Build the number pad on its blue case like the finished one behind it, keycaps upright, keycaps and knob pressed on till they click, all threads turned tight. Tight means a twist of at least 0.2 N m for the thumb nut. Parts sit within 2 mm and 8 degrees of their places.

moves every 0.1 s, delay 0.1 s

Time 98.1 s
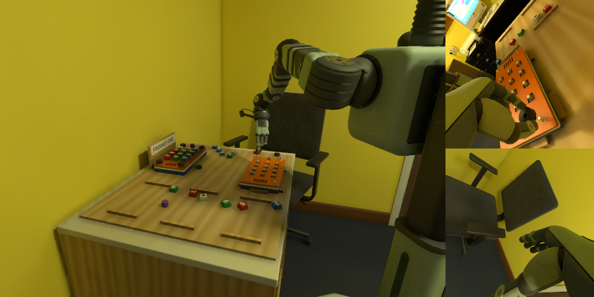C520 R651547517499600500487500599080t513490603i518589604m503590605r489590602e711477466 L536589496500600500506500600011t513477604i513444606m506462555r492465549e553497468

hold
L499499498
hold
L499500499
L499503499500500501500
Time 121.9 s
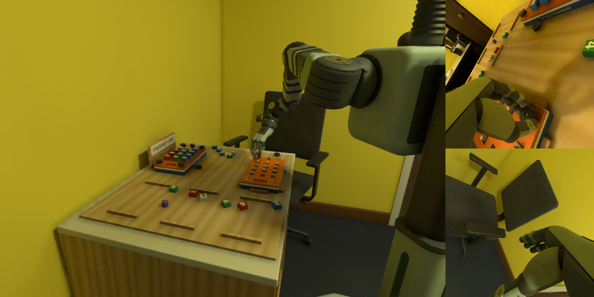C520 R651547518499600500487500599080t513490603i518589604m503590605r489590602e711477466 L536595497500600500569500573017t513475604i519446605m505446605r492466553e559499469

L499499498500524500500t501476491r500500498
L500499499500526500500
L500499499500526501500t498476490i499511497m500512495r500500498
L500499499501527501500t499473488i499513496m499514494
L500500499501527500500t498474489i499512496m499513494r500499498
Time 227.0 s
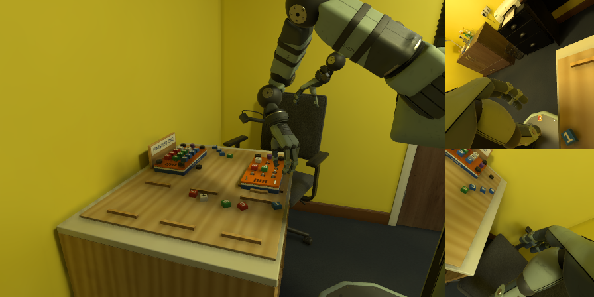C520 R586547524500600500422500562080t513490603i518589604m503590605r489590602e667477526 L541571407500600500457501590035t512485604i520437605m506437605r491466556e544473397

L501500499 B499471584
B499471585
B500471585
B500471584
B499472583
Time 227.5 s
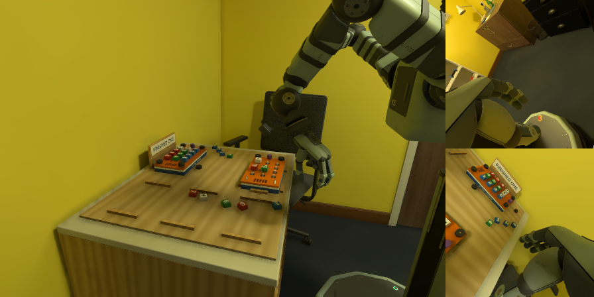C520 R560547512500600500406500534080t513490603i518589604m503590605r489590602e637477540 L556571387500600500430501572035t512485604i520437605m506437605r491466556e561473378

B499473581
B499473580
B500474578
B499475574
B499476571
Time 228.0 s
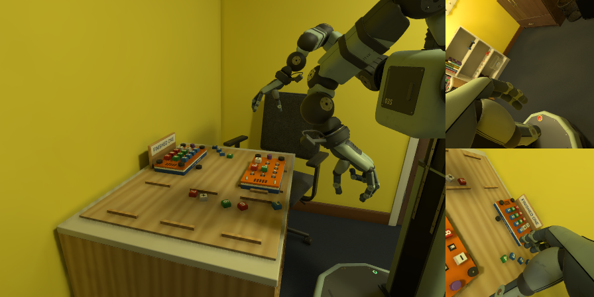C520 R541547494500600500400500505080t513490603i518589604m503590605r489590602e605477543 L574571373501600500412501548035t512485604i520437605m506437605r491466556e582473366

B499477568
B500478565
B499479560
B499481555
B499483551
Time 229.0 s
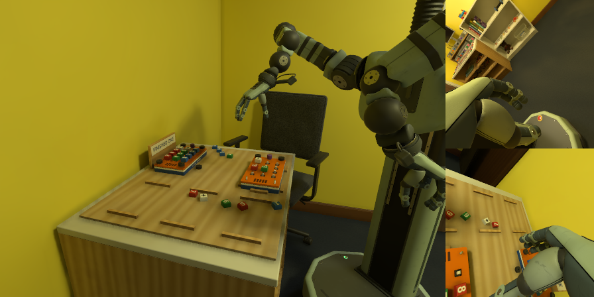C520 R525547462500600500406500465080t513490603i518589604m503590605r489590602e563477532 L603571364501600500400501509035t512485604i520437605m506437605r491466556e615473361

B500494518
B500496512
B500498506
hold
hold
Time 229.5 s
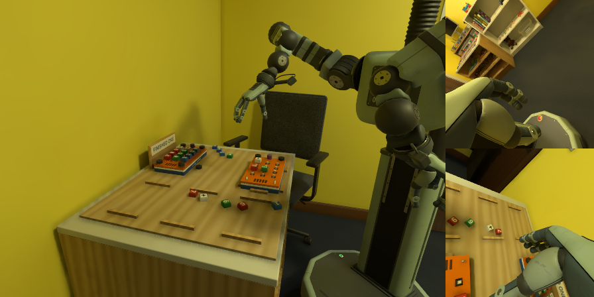C520 R524547458500600500408500460080t513490603i518589604m503590605r489590602e557477529 L606571364501600500400501504035t512485604i520437605m506437605r491466556e619473361

hold
Ri499500500m500493500r500498500
Ri497500500m500474495r500479500
Ri496500500m501455478r501454487
Ri496500500m502457461r502451465
Rm501475464r502468455
Rm500492480r501490470
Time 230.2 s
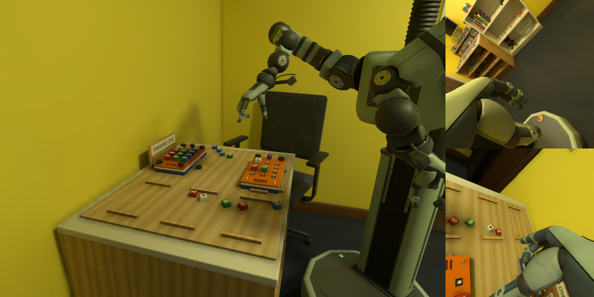C520 R524547458500600500408500460064t513490603i514589604m504544584r490545588e557477529 L606571364501600500400501504035t512485604i520437605m506437605r491466556e619473361

Rm500499493r501498486
Rr500500495
R499501501t500502501i500498501
R492508506500498500500t500505501i500494501r500500499
R485515512500496500500t500508501i500491501
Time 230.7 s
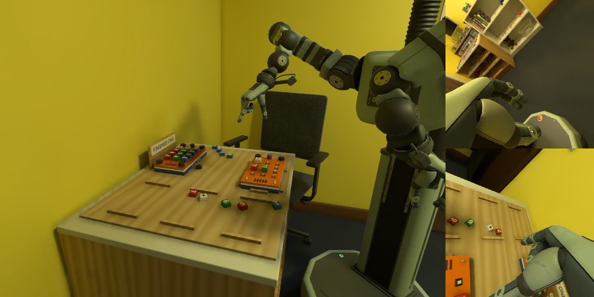C520 R523547458500600500408500460060t513490603i513587604m505537563r492534556e557478529 L606571364501600500400501504035t512485604i520437605m506437605r491466556e619473361

R478521517500494500500t500511501i500490500
R474524519500492500500t500510501i500490500
R471527521500490500500i500490500
R470528521500489500500t500505499i500490500
R471528521500488501500t500507499i500494500
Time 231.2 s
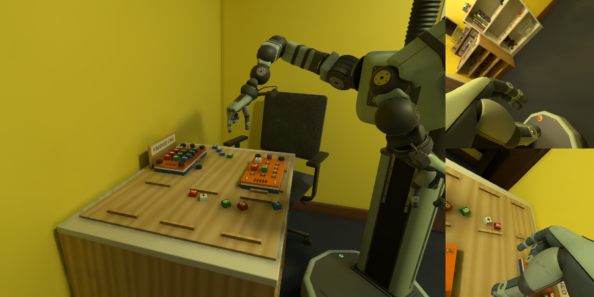C520 R511559466501600500414500449038t513503605i513572606m505537563r492534556e557490539 L606571364501600500400501504035t512485604i520437605m506437605r491466556e619473361

R471528521500487501500t500508500i500495500
R471528521500486500500t500509500i500496500
R471528520501486500500t500504500i500493499m501500499
R470528520500487501500t501522495i502475493m501500497r500500498
R471528519500488501500t500500499i499500500m501500500r500500499
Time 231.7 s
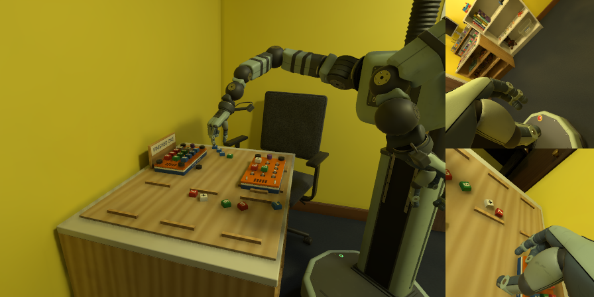C520 R494575478501600500429501430023t513513605i513562605m505537563r492534556e555499541 L606571364501600500400501504035t512485604i520437605m506437605r491466556e619473361

R472527519500490500500t499499500m500500501r500500501
R474525518500492500500i499513503r500500501
R478521516500494500500
R483517513500496501500
R491508506499498501500
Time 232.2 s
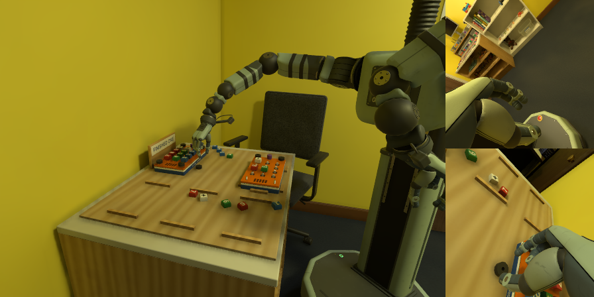C520 R478589488501600500443501418020t512517604i512562606m506537562r492534555e548506531 L606571364501600500400501504035t512485604i520437605m506437605r491466556e619473361

hold
R502498500
hold
hold
hold
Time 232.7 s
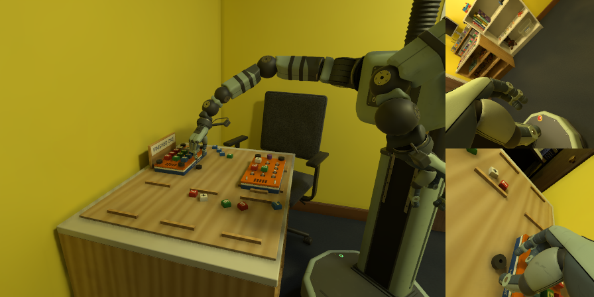C520 R475592490500600500445500417020t512516604i513562606m505537563r492534555e547509529 L606571364501600500400501504035t512485604i520437605m506437605r491466556e619473361

R501499499
R501499498
hold
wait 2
R500506497
R498513494
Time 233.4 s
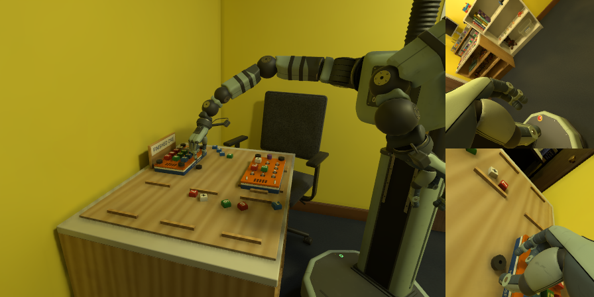C520 R475592489500600500445500417020t512516604i513562606m505537563r492534555e547509528 L606571364501600500400501504035t512485604i520437605m506437605r491466556e619473361

R497516494501500500500
R498515496
R501514498
R502511500
R502506501
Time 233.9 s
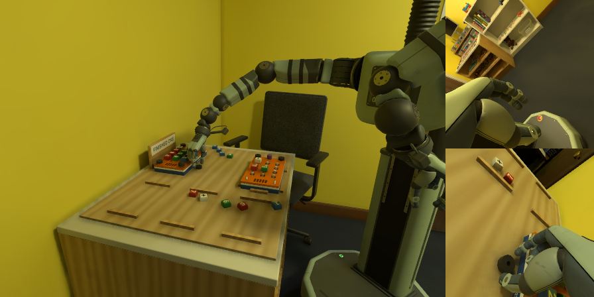C520 R474600487500600501445501417020t512516604i513562606m505537563r492534555e544514523 L606571364501600500400501504035t512485604i520437605m506437605r491466556e619473361

hold
hold
hold
Rt500504500i500495500
Rt500506500i500494500
Ri500494500
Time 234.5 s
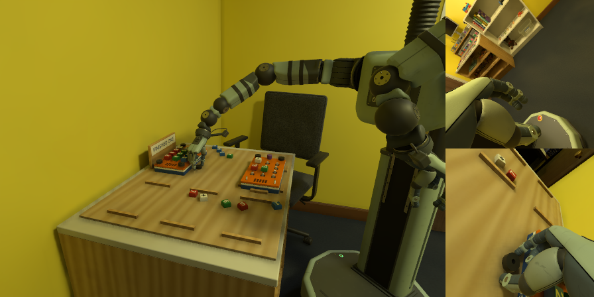C520 R474602487500600501445500417019t512517604i513562606m505537562r492534555e544516523 L606571364501600500400501504035t512485604i520437605m506437605r491466556e619473361

Rt500504500i500493500
Rt500504500i500493500
Rt500502500i500496499
Rt501508498i502492497m500500498r500500499
Rt501514496i502487495m500500497r500500497
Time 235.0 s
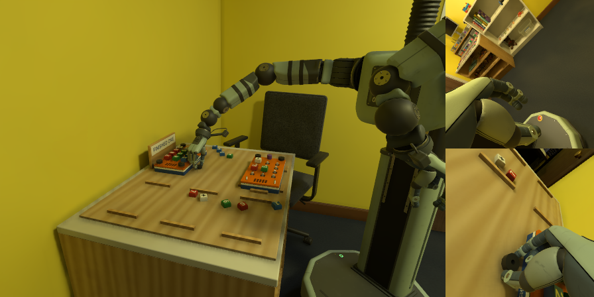C520 R474601487500600501445500417012t512521605i512555606m505537563r492534555e544516523 L606571364501600500400501504035t512485604i520437605m506437605r491466556e619473361

Rt501515495i502487495
R503497498t502515496i502486496m500500497
R509490492500499500500r500500498
R518482485500497500500m500500497r500500498
R528481477500495500500r500500498e506483513
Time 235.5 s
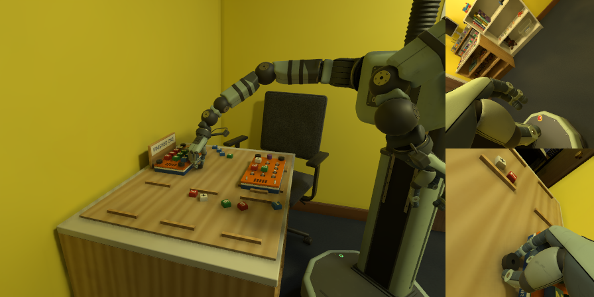C520 R475600486500600500445501416010t512523604i513554605m506537558r492534552e545514524 L606571364501600500400501504035t512485604i520437605m506437605r491466556e619473361

R536485470500494500500e507485513
R541487466500493500500m500500498r500500498e506487510
R542488465500491500500e504490506
R542489465500491500500
R542489465500491500500m500500498r500501498
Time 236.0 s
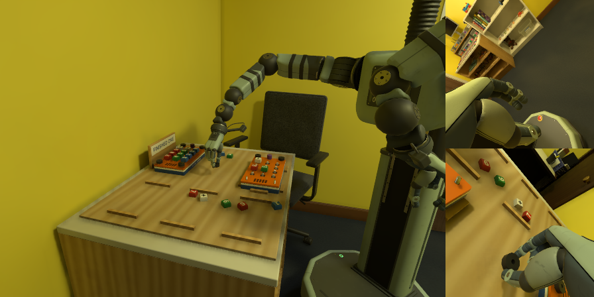C520 R494593470500600500455500410010t513523604i513554606m506537555r492534549e548506531 L606571364501600500400501504035t512485604i520437605m506437605r491466556e619473361

R542489465500492500500
R540490467500492500500
R535491471500494500500
R528492477500496500500m500501499r500501499
R516495487499498499500
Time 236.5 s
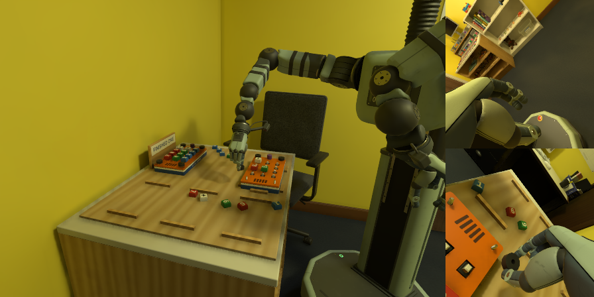C520 R515588453500600501469500405010t513523604i513554606m506537553r492535547e548501529 L606571364501600500400501504035t512485604i520437605m506437605r491466556e619473361

R506498496
hold
hold
hold
hold
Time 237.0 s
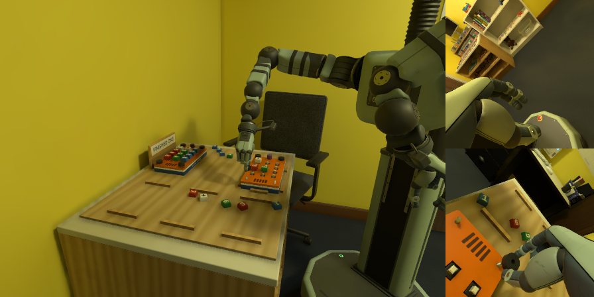C520 R519587449501600500470500405010t513523604i513554606m506538553r492536547e547500527 L606571364501600500400501504035t512485604i520437605m506437605r491466556e619473361

R500501499
R500504498
R500505497
R499504497
R499504497500500499500
R500504498
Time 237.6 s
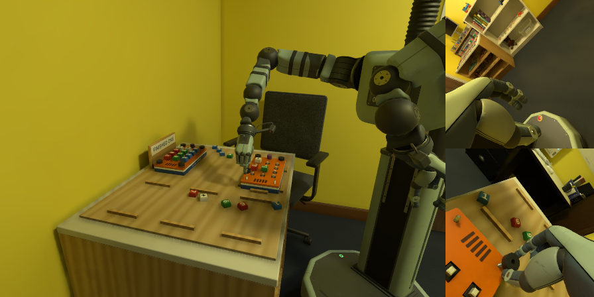C520 R519589448501600500470500404010t513523604i513554606m506538553r492536547e546501526 L606571364501600500400501504035t512485604i520437605m506437605r491466556e619473361

R501503499
R501502500
R501503500
R501504500
R501504500
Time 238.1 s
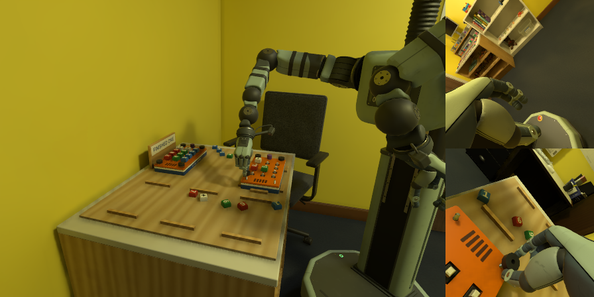C520 R518591448502600500470500405010t513523604i513554606m506538553r492536547e546502524 L606571364501600500400501504035t512485604i520437605m506437605r491466556e619473361

R501504500
R501504500
R502504500
hold
R501501500
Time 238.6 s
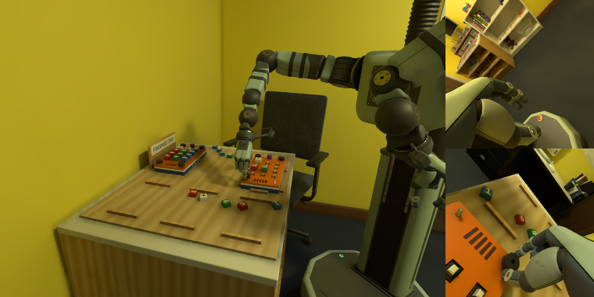C520 R518594448502600500470500404010t513523604i513554606m506538553r492536547e545503524 L606571364501600500400501504035t512485604i520437605m506437605r491466556e619473361

hold
R501499500
hold
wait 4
R501500500501516500500
R501500500501531500500
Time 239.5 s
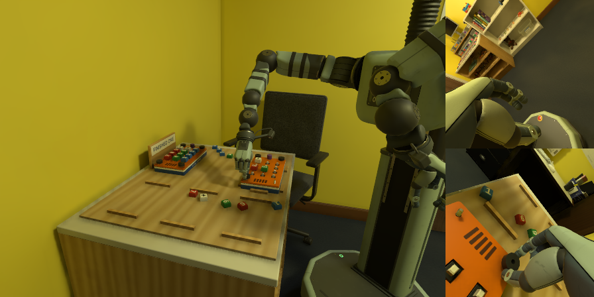C520 R518594448502600500467501405010t513523604i513554606m506538553r492536547e545503523 L606571364501600500400501504035t512485604i520437605m506437605r491466556e619473361

R501499500500537501500
R501500499500538501500
R501500499500537501500
R501499499500537501500e490499466
R501500498500538500500
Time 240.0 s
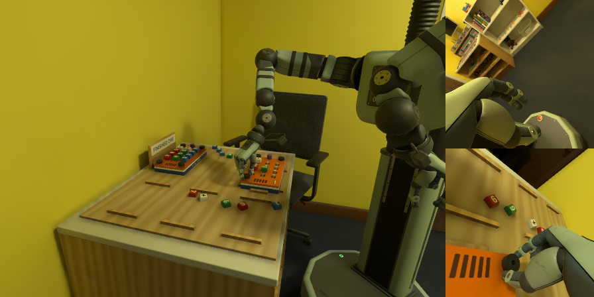C520 R518594448501600499415501447011t511522604i513553605m506538553r492536547e543502518 L606571364501600500400501504035t512485604i520437605m506437605r491466556e619473361

R501500498500535500500
R501499498500522501500
hold
Rt507515496
hold
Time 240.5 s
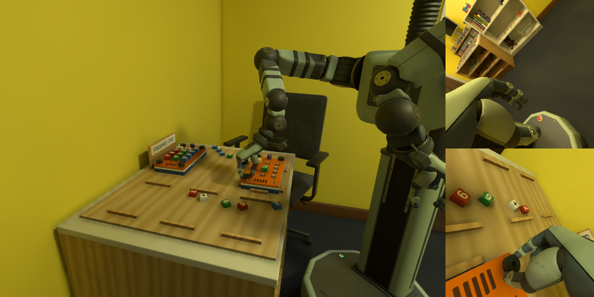C520 R518594448500600499401500486010t509522604i513553605m506538553r492536547e540502501 L606571364501600500400501504035t512485604i520437605m506437605r491466556e619473361

R502499499t505512497i501490497
R511499500t500504499i500497499
R519498503t498500500i501500500
R514499511t498497500i501498499
R503500518501500499500
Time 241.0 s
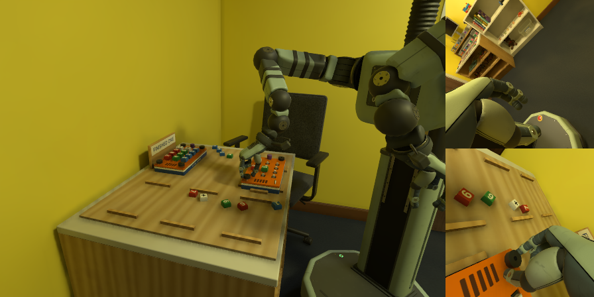C520 R522594449499600499401499486014t510524604i512565607m506538553r492536547e540501501 L606571363501600500400501504035t512485604i520437605m506437605r491466556e619473361

R491500514t499497500i500491499e502503519
R482499503t500496500i501497499e500504507
R481500488t501497500i500503500m500499504r500499504e499503493
R485500478t503498500i500504500m500500505
R496500475m500500505r500499504
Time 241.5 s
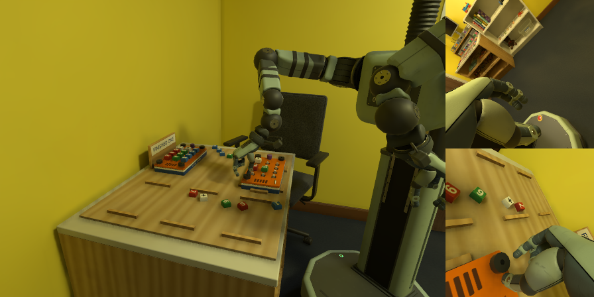C520 R515594450500600499401500486017t509517604i513558605m506537555r492535549e541502505 L606571364501600500400501504035t512485604i520437605m506437605r491466556e619473361

R506499476500500500500t506504501m500500505r500499504
R515498482t513508501m500499504
R520498493t517512501
R521499510t509509500r500500501
R517499522t501502500r500500502
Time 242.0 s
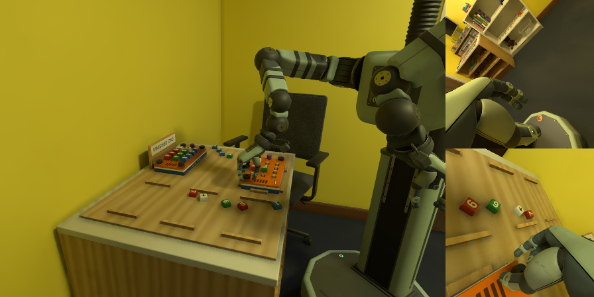C520 R520594443501600500401501486016t515520604i513560605m506537561r492534553e540502495 L606571363501600500400501504035t512485604i520437605m506437605r491466556e619473361

R507499526t497499500m499500501
R497500526i499496499
R488500517i499490499m500500501
R481499503t499499500i499493499e500504508
R481500488i500498500e498505493
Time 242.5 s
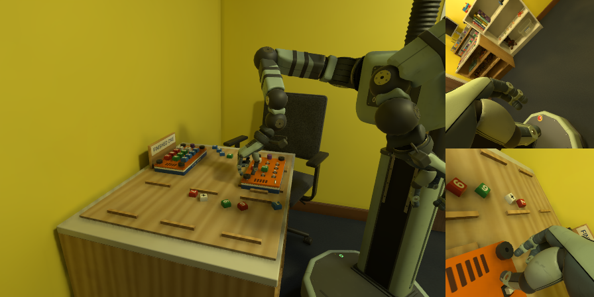C520 R519594453501600500401500486016t513520604i513560605m505536562r492534555e541501505 L606571364501600500400501504035t512485604i520437605m506437605r491466556e619473361

R486501478e497505481
R496500475i500501500
R506499476t506504500
R514498482t513508501
R519498493t515513500
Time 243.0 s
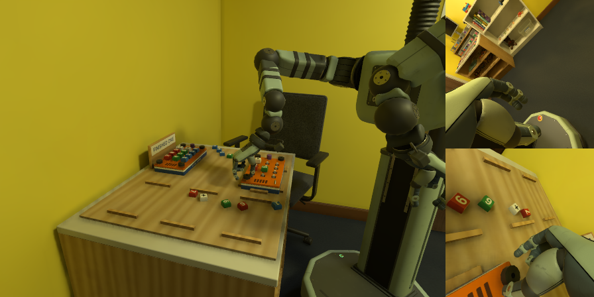C520 R516594444501600500401501485025t506511604i513559605m506536562r492534555e540503498 L606571364501600500400501505035t512485604i520437605m506437605r491466556e619473361

R521500510t507508499
R517499522t500501500
R507499527t497498500
R497500526
R489500516i499490499
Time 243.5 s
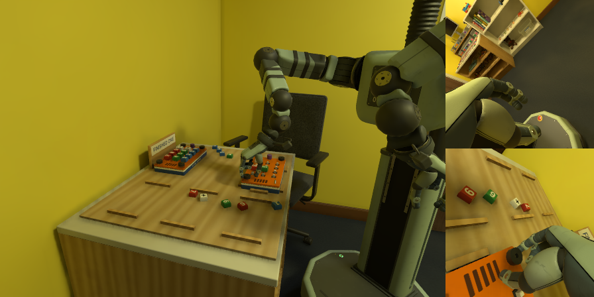C520 R522594451500600500401500486019t514520604i513567606m506537562r492534555e540502501 L606571363501600500400501504035t512485604i520437605m506437605r491466556e619473361

R481499502i500493499
R480500488i500498500e498506493
R485500478i500501500
R496500475
R506499476
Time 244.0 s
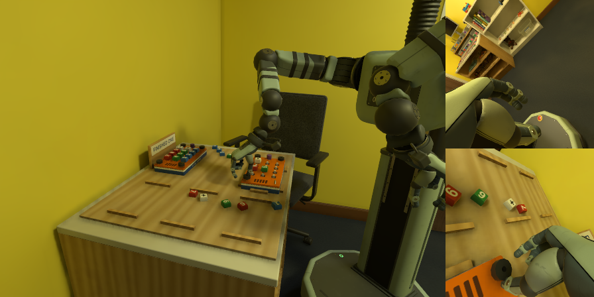C520 R514594448501600501401501486022t505513604i512559605m506537562r492534555e540503503 L606571364501600500400501504035t512485604i520437605m506437605r491466556e619473361

R515498482t513508501
R520498493t515513501
R521499510t507509500
R517499522t500502500
R507499527t497499500
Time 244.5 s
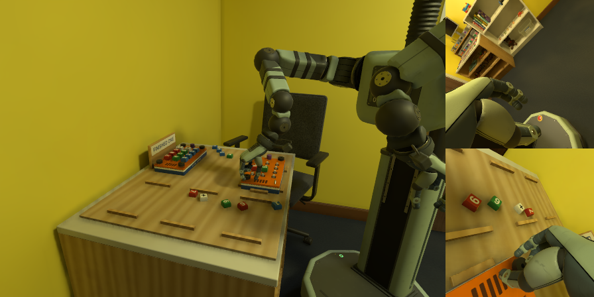C520 R522594445500600500401500486015t516521605i513561605m506537562r492534555e540502496 L606571363501600500400501504035t512485604i520437605m506437605r491466556e619473361

R497500527t497498500i500496500
R488500517i499489500
R481500502i500493500e500505507
R481500487i500498500
R485500478i500501500
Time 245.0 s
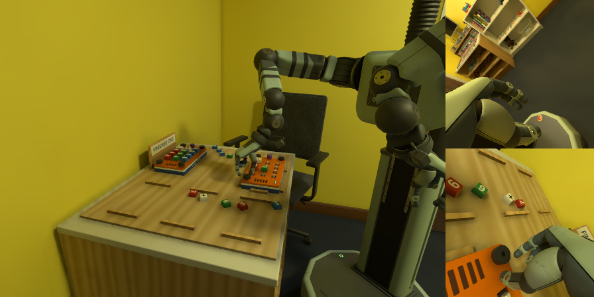C520 R517594452501600500401501486015t513520605i513558606m506537562r492534555e541502506 L606571364501600500400501504035t512485604i520437605m506437605r491466556e619473361

R495499475
R506499475
R515498482t513508500
R519498494t514513500
R520499511t506507499
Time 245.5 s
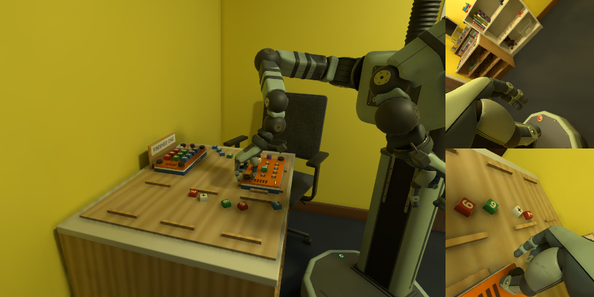C520 R518594443501600500401501486018t512517605i513559606m506537562r492534555e540503496 L606571364501600500400501504035t512485604i520437605m506437605r491466556e619473361

R517499522t500501500
R507499526t498499500e501501524
R498500526e502503528
R489501517t498499500i499490498
R481500502i500493498
